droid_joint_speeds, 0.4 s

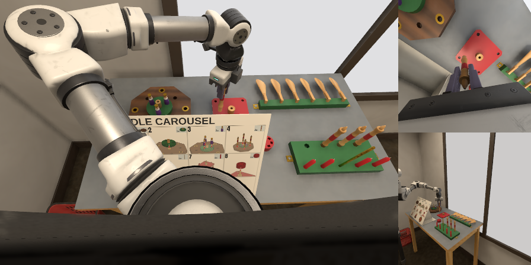R joints -45 107 97 115 78 77 -121, 673 -96 160, 0 1 -100, 79 -61 0, 19. Torso joints 657. Base. Head -2 60. Camera 237 -2 651, 50 -2 -87, -3 -100 0

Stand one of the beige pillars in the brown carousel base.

[-0.30, -0.05, 0.06, -0.48, -0.04, 0.07, 0.52, 1.00, 0.000, 0.000, 0.000, 0.000, 0.00, 0.00]
